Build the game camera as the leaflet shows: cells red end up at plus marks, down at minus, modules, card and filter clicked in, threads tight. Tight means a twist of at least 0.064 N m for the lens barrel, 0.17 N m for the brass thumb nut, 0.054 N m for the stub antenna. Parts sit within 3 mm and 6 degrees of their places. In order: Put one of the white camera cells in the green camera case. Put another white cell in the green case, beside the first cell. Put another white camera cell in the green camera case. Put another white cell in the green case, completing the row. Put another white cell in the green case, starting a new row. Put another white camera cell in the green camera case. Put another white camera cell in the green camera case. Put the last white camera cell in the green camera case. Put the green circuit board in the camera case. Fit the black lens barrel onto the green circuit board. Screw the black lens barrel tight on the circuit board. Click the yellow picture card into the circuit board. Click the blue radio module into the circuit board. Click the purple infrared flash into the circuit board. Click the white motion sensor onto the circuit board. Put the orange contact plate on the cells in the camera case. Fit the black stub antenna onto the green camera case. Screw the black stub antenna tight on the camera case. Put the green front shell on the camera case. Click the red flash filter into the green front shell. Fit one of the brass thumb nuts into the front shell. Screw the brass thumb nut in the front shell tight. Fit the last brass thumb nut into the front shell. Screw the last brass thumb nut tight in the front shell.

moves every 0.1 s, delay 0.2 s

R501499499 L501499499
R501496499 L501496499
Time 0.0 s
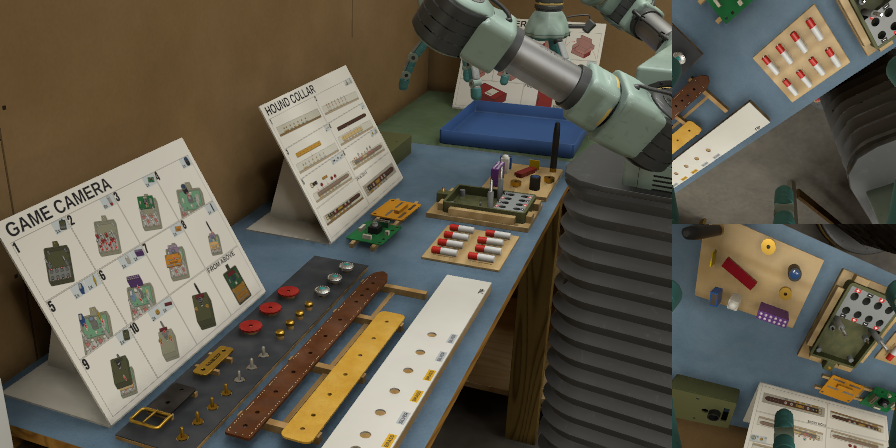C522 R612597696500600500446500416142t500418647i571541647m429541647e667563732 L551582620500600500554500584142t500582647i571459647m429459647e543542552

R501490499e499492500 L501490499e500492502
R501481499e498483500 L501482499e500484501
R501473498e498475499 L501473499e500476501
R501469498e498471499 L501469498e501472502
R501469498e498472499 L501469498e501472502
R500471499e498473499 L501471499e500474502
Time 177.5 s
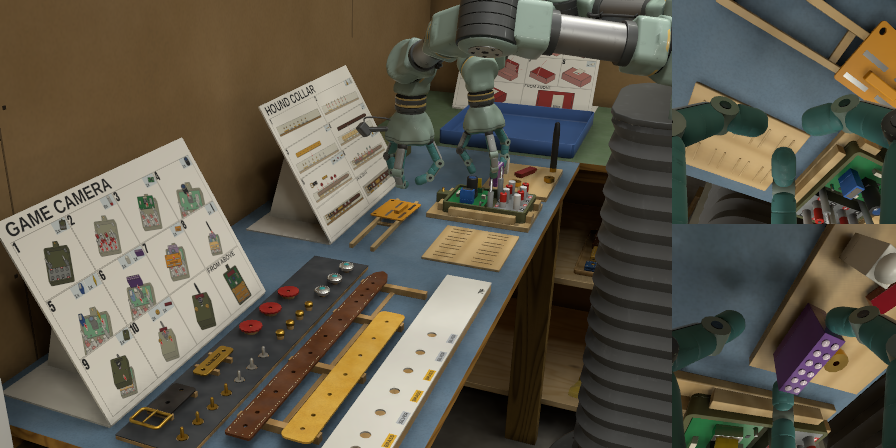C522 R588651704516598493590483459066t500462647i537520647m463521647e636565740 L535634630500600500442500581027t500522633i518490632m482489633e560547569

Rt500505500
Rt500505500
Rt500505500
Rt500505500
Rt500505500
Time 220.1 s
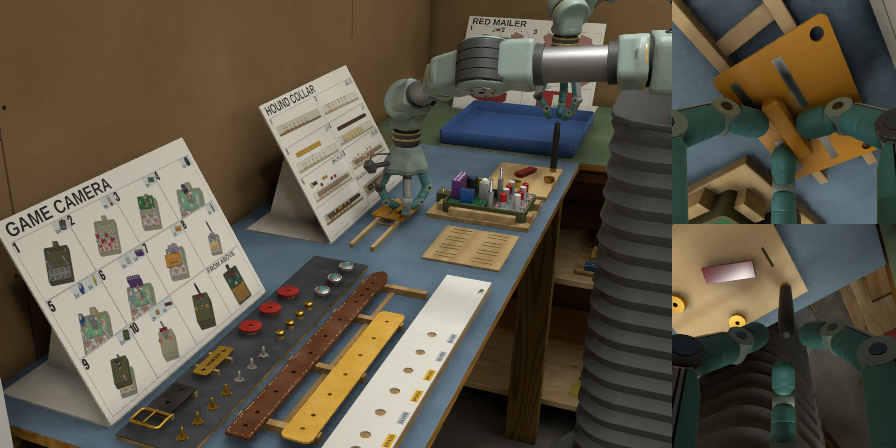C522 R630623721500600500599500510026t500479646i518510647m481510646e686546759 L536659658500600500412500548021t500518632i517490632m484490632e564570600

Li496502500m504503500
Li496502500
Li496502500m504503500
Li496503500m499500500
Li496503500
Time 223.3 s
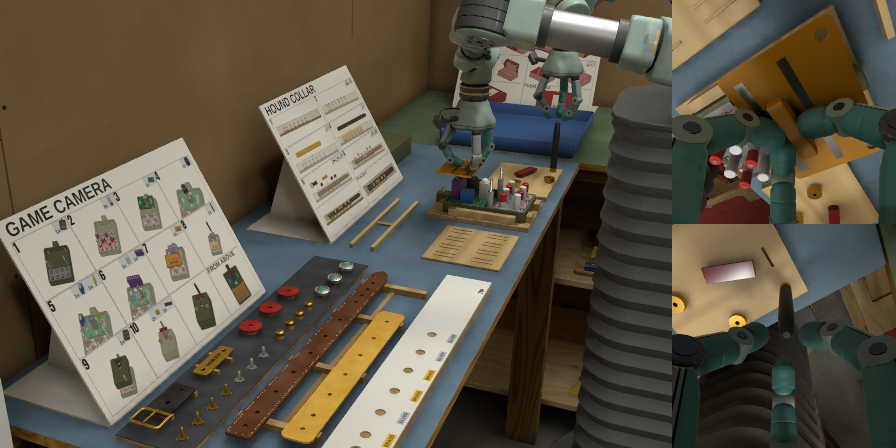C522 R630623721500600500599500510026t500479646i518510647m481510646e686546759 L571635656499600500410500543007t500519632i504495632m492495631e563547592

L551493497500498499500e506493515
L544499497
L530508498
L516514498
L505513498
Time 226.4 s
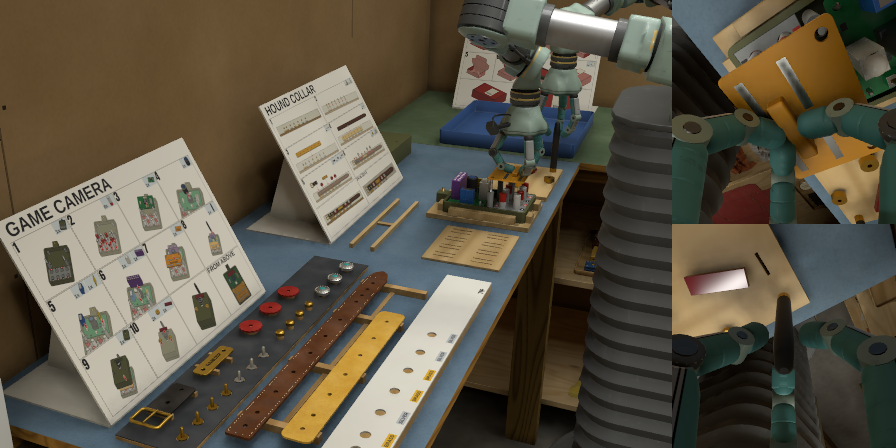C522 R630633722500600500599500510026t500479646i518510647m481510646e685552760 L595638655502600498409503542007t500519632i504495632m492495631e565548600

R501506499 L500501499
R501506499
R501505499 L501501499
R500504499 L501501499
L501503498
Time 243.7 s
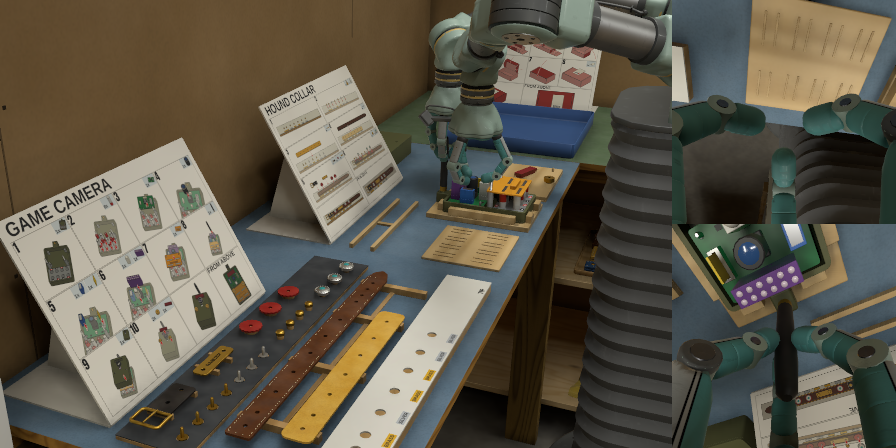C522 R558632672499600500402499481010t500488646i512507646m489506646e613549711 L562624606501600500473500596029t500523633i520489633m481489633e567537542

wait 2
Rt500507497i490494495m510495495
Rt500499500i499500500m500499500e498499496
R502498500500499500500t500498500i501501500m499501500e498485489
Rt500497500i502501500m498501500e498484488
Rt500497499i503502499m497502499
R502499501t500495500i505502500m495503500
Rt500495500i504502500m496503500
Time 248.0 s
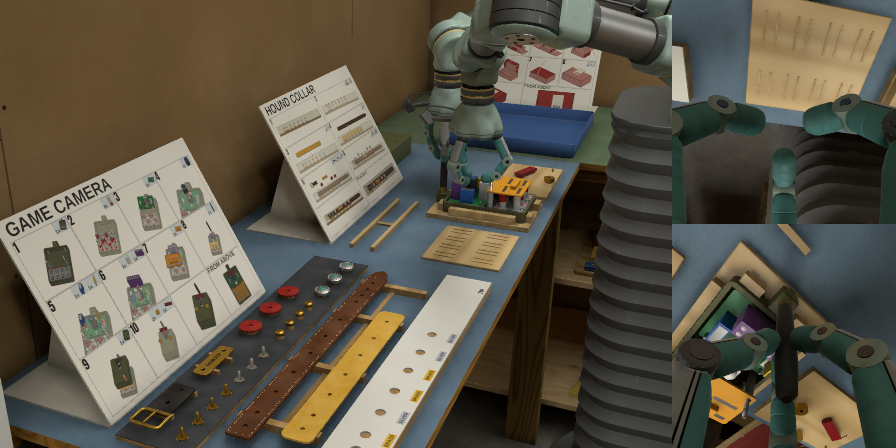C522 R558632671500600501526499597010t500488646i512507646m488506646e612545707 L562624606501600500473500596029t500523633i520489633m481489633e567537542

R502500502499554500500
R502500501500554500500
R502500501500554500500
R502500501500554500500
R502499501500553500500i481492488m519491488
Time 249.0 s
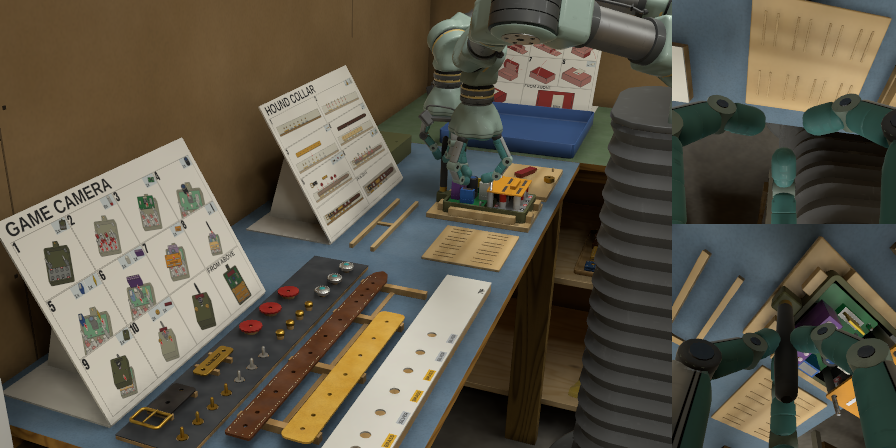C522 R557632672500600500594500467010t500488646i512507646m488506646e612545707 L562624606501600500473500596029t500523633i520489633m481489633e567537542

R503499500500554500500
R502499500500554500500
R502500500500554500500
R502500500499553500500
R502499500499553500500
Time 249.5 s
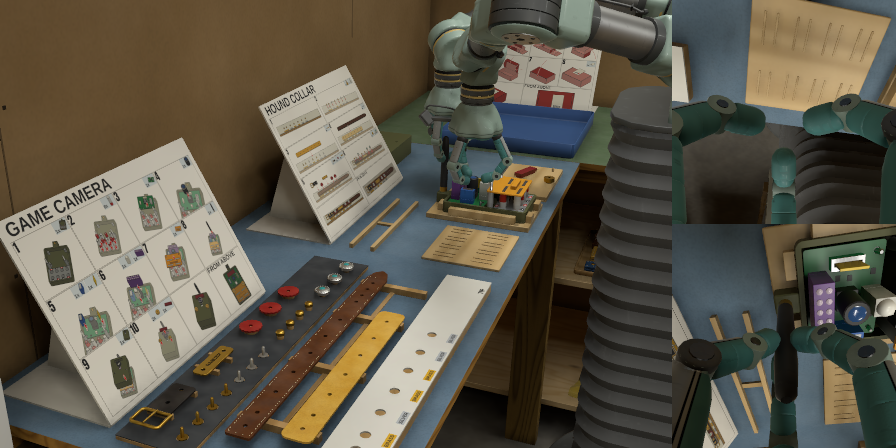C522 R558632672499600500540500408010t500488646i512507646m488506646e613545708 L562624606501600500473500596029t500523633i520489633m481489633e567537542

R502499500499554500500
R502500500500554500500
R502500500500554500500
R502499500500553500500
R501499500499553500500
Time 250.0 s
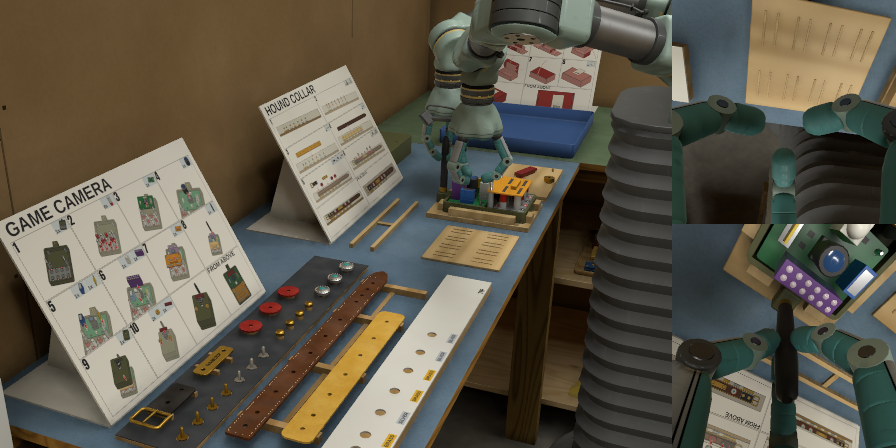C522 R558632672499600500460499408010t500488646i512507646m489506646e613545708 L562624606501600500473500596029t500523633i520489633m481489633e567537542

R501499500499541500500
hold
R501499500500508501500
hold
hold
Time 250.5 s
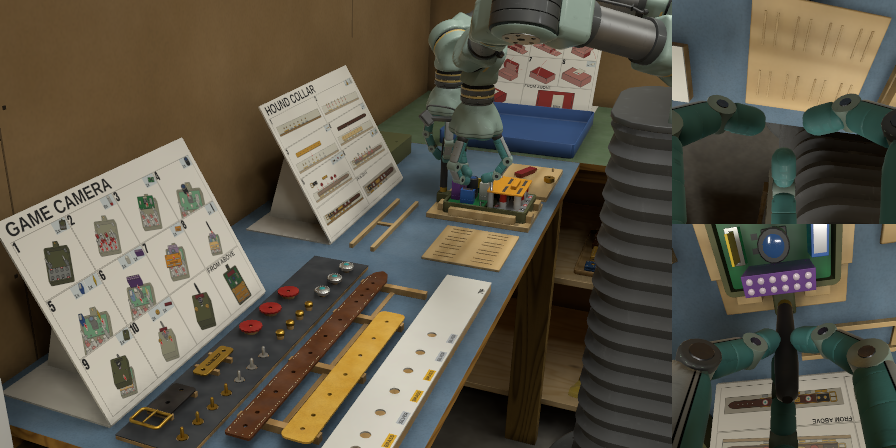C522 R558632672499600500412499453010t500488646i512507646m489506646e613546708 L562624606501600500473500596029t500523633i520489633m481489633e567537542

R501499500500500500500
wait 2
R501499500500499500500t500508496i488495494m512495494
R501499500500497500500t500501499i498499499m502499499
R501499500500492500500t500499500i501501500m499501500
R500499500500484499500t500498500i502501500m498501500
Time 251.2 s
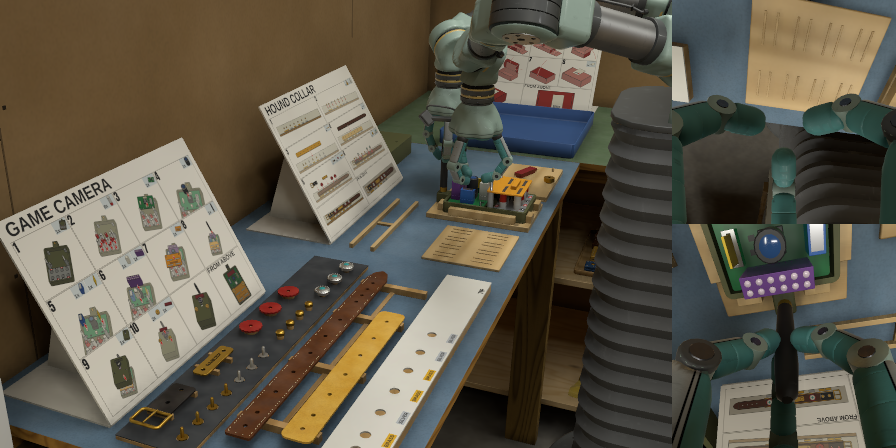C522 R558632672499600500411499455010t500488646i513507646m488506646e613545708 L562624606501600500473500596029t500523633i520489633m481489633e567537542

R501499500500467499500t500497500i503502500m497502500
R501499500500450500500t500495500i504502500m496503500
R501499500500439500500t500495500m496503500
R502499501500435500500i502501500
R502498501500434500500
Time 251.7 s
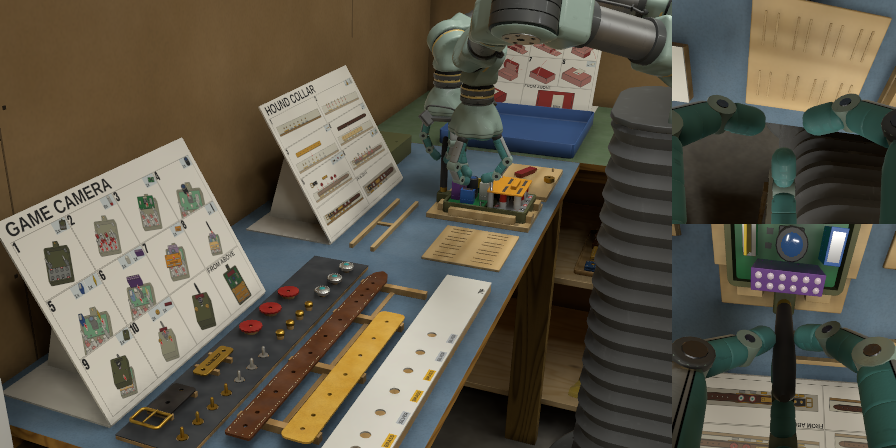C522 R558632671500600500432500427018t500484646i516509646m485508647e612546708 L562624606501600500473500596029t500523633i520489633m481489633e567537542

R502498501500433500500
R502498500500433500500
R501499500500434501500
R502499500500434501500
R502499501500434500500
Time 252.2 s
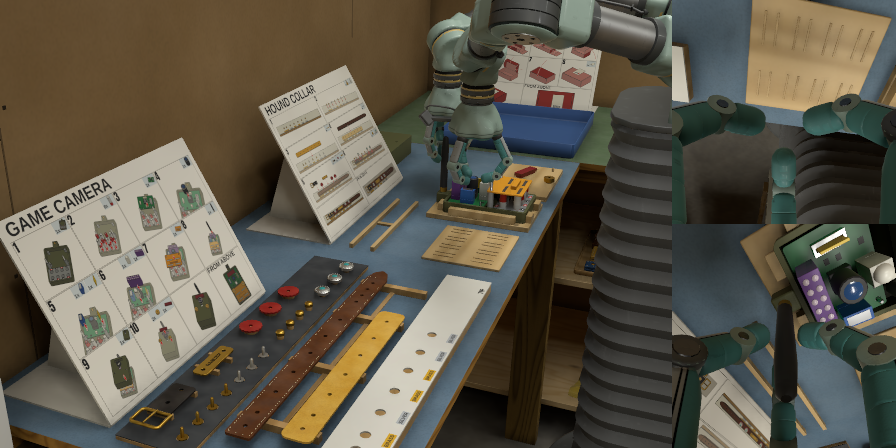C522 R558632672500600500525500403024t500480646i518510646m482510647e612546708 L562624606501600500473500596029t500523633i520489633m481489633e567537542

R502498501500433500500
R501498501500433500500
R502499500500433500500
R502499500500434500500
R502499500500434500500
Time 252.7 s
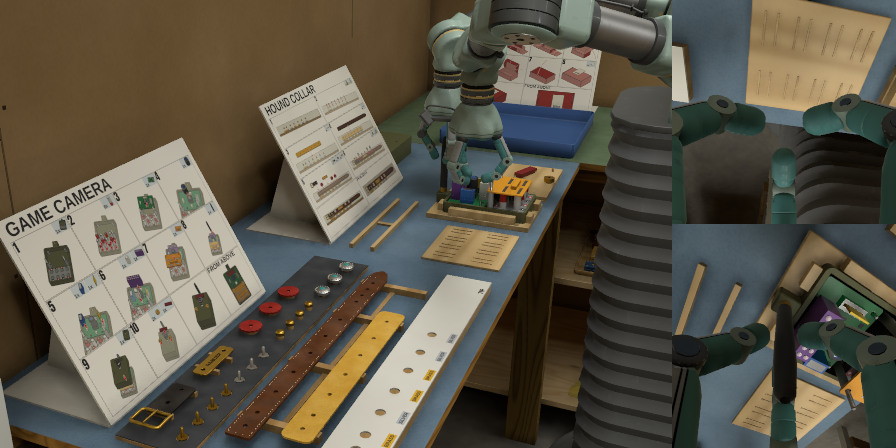C522 R558632672500600500596500470024t500480646i518510646m482510647e612546708 L562624606501600500473500596029t500523633i520489633m481489633e567537542

R502499500500434500500
R501499501499433500500
R502499501499433500500
R502498501499433500500
R502498500500434501500
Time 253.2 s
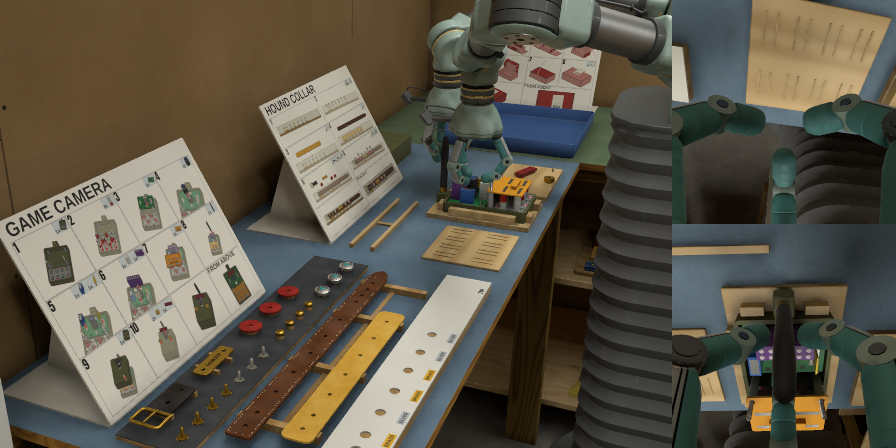C522 R558632671500600500582500557024t500480646i518510646m482510647e612546708 L562624606501600500473500596029t500523633i520489633m481489633e567537542

R501498500500434501500
R501499500500434500500
R502499501500433500500
R502499501500433500500
R502499501500433500500
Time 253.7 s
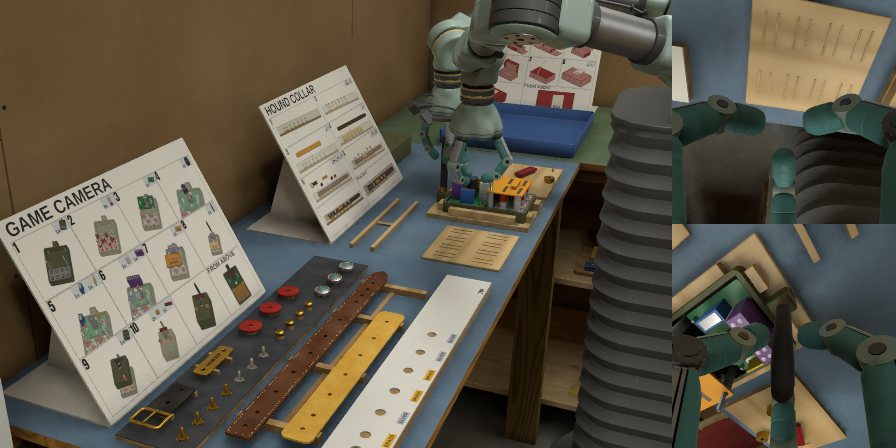C522 R557632672500600500485500599024t500480646i518510646m482510647e612546708 L562624606501600500473500596029t500523633i520489633m481489633e567537542

R502498500500434500500
R502499500500434500500
R502499500500436500500t500503501i497499501m504498500
R501499500500451500500t500504501m505498500
R501499501500469500500t500504500i496498500m505498500
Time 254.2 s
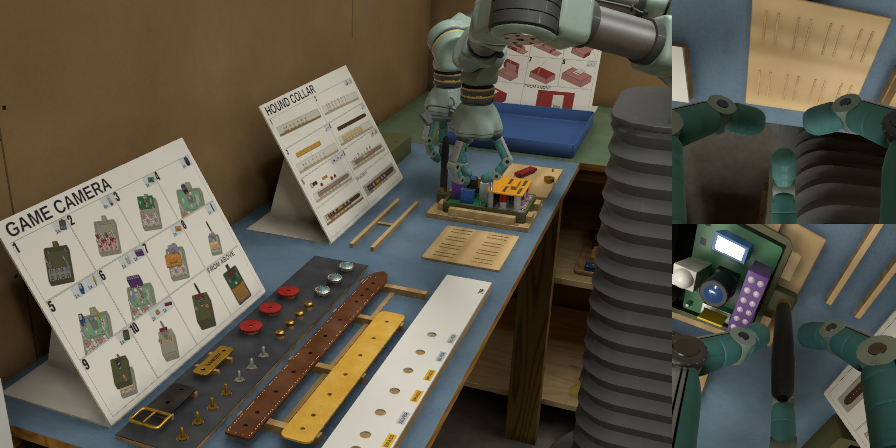C522 R558632672500600500412500548024t500480646i518510646m482510647e612546708 L562624606501600500473500596029t500523633i520489633m481489633e567537542

Rt500506500i495497500m505498500
R502498501500495500500t500506500i495497500m505497500
Rt500501500i495497500m505497500
Rt500503499i498499499m502499499
Rt500508495i491494494m509495494
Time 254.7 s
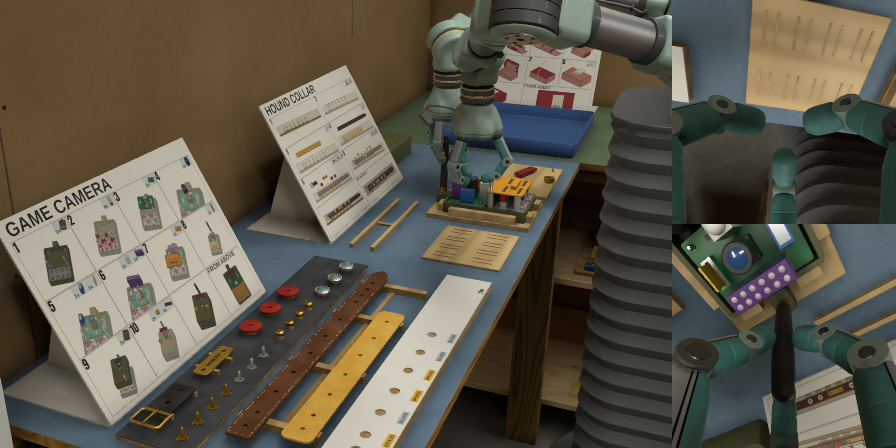C522 R558632672500600500400500493013t500485648i513508647m488507647e612546708 L562624606501600500473500596029t500523633i520489633m481489633e567537542

R502499500500503500500t500515492i484491489m515491489
R502500500500518500500t500517491i480488487m519489487
R502499500500536500500
R502500500500549501500
R501500500500553501500
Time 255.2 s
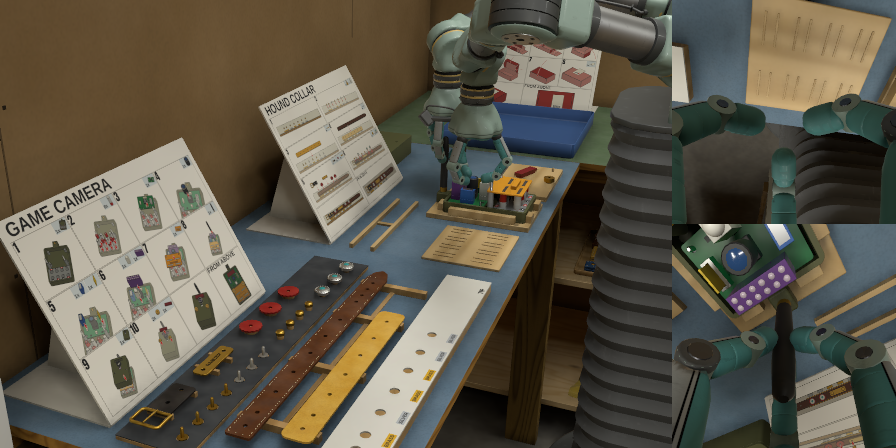C522 R558632672500600501400500498010t500486647i512507646m490506646e612546708 L562624606501600500473500596029t500523633i520489633m481489633e567537542

R501500500500553500500
R501500500500553500500
R501501500500553500500
R501500500500554501500
R501500500500554501500
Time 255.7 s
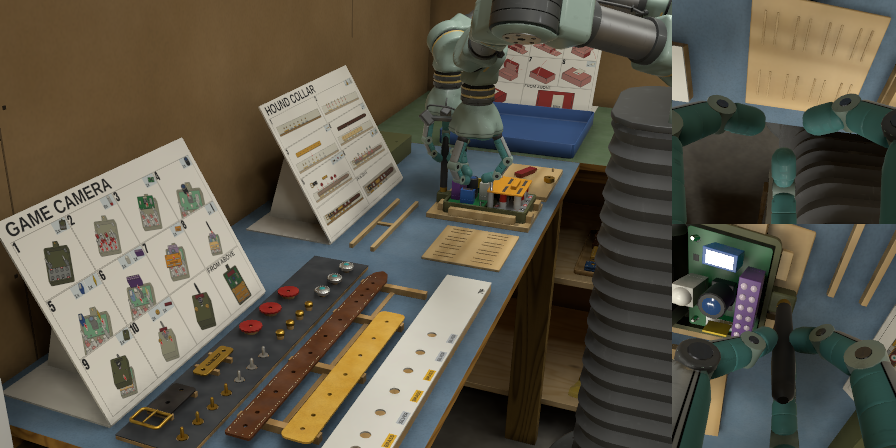C522 R558632672500600500422500563010t500486647i511507646m490506646e612547708 L562624606501600500473500596029t500523633i520489633m481489633e567537542

R501500500500554500500
R501500500500553500500
R501500501500553500500
R501500501500554501500
R501499501500554501500
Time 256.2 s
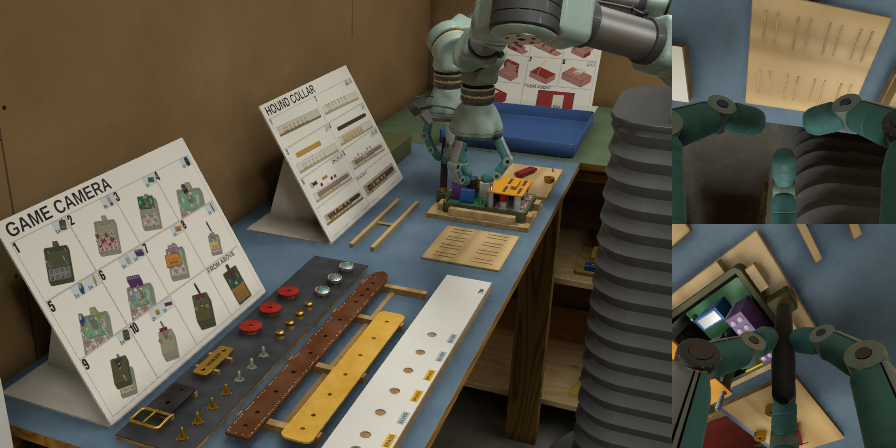C522 R558632672501600500501500600010t500487647i511507646m489507646e612547708 L562624606501600500473500596029t500523633i520489633m481489633e567537542

R501500501500554500500
R501500501500553500500
R501500501500554500500
R501499501500554500500
R501499501500554500500
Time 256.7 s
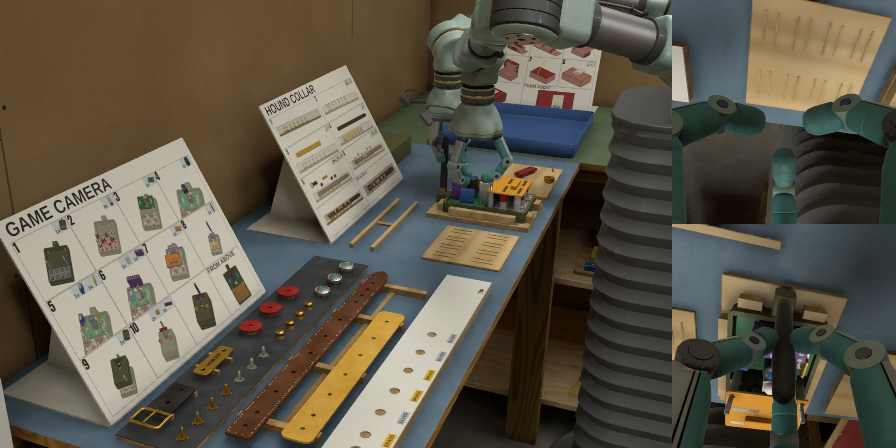C522 R558632671500600500574500568010t500487646i511507646m490507646e612548709 L562624606501600500473500596029t500523633i520489633m481489633e567537542

R501500501500554500500
R501500501501553500500
R501499501501553500500
R501500501500553500500i482488488m517488488
R501500501500554500500
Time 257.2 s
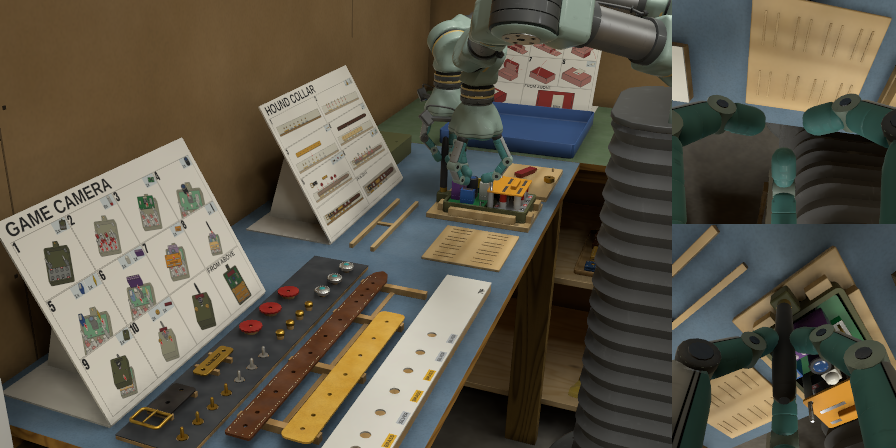C522 R558632671500600500600500492010t500487646i511507646m490507646e612548709 L562624606501600500473500596029t500523633i520489633m481489633e567537542

R501500501500554500500
R501500501500554500500
R501500501500554500500
R502500501500554500500
R502500501500554500500
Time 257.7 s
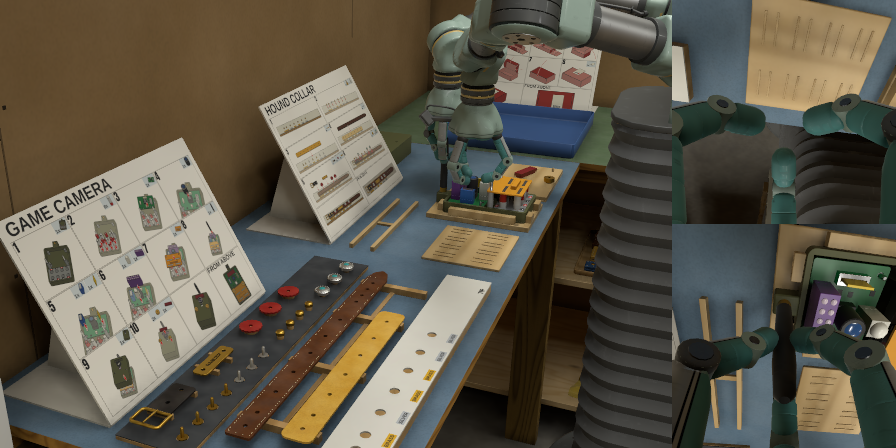C522 R558633671500600500562500422010t500487646i511507646m490507646e612549709 L562624606501600500473500596029t500523633i520489633m481489633e567537542

R502500501500553500500
R502500501500553500500
R502500501500554500500
R502500501500554500500
R502499501500554500500
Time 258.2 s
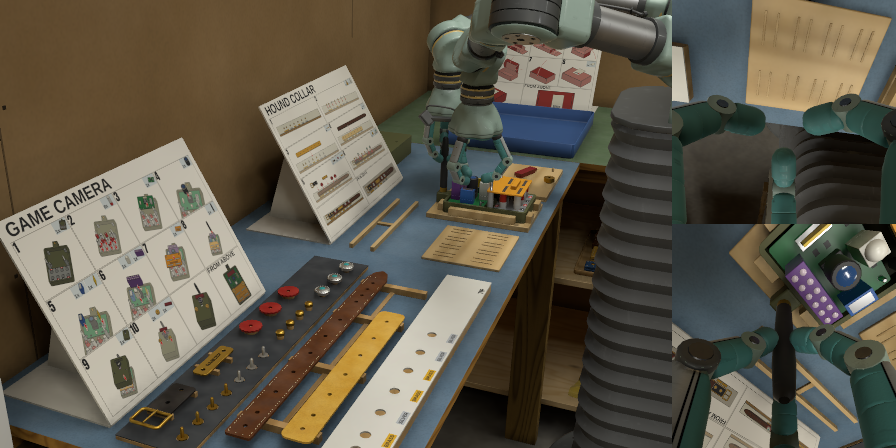C522 R558633671500600500486500401010t500487646i511507646m490506646e613550710 L562624606501600500473500596029t500523633i520489633m481489633e567537542

R502500501500554500500
R502500501500552500500
R502500501500537500500
R502500500500520500500
hold
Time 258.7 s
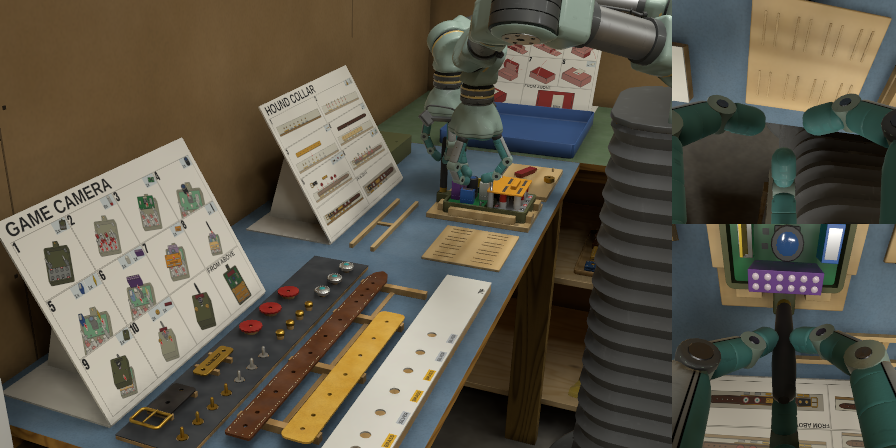C522 R558633672500600500418500443010t500487647i511507646m490506646e613552711 L562624606501600500473500596029t500523633i520489633m481489633e567537542

hold
hold
R502500500500498500500t500511495i487491492m512492493
R502499500500497500500t500503499i496497498m504497498
R502499500500492500500t500499500i501500500m499500500
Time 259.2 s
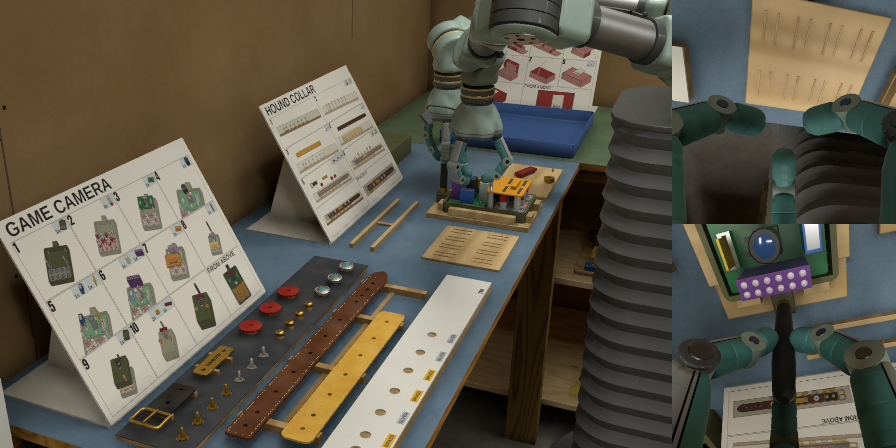C522 R558633672500600500409500459010t500487647i511507646m490506646e613552711 L562624606501600500473500596029t500523633i520489633m481489633e567537542

R502499500500484500500t500498500i502501500m498501500
R502499500500465500500t500497500i503502500m497502500
R502499500500447500500t500496500i504502500m496503500
R502498500500435500500t500495500i505502500m495503500
R502497500500431500500i503502500
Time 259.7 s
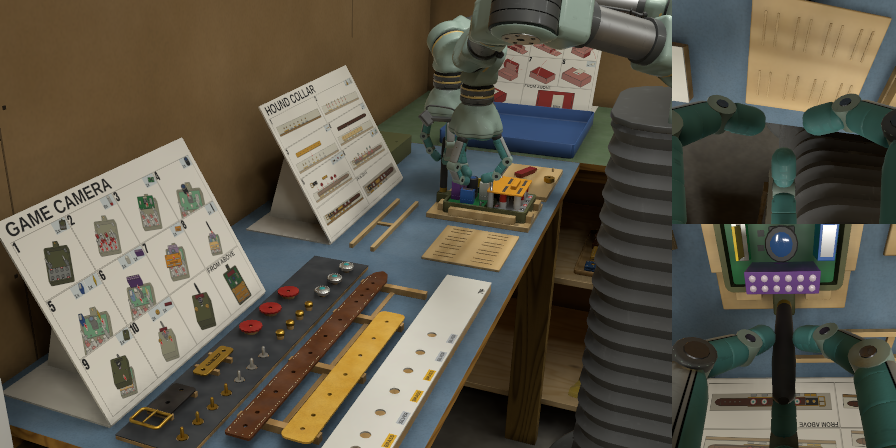C522 R558633672500600500418500442015t500484647i514508647m487507646e613552710 L562624606501600500473500596029t500523633i520489633m481489633e567537542

R502498501500430500500i502501500
R502498501499430500500
R502498500499430500500
R502498500500430500500
R502499500500429501500
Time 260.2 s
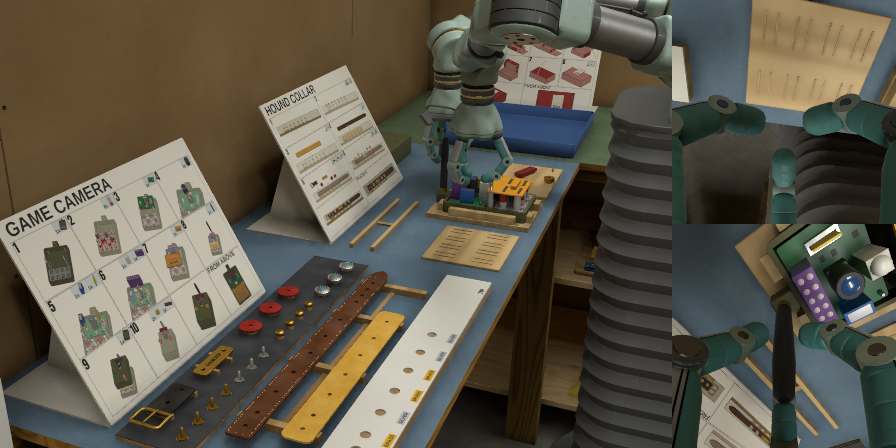C522 R558632671500600500517500402025t500479647i518510647m482510647e613550710 L562624606501600500473500596029t500523633i520489633m481489633e567537542

R502499500500429500500
R502499501500429500500
R501498501500430500500
R501499501500430500500
R502499500500430500500
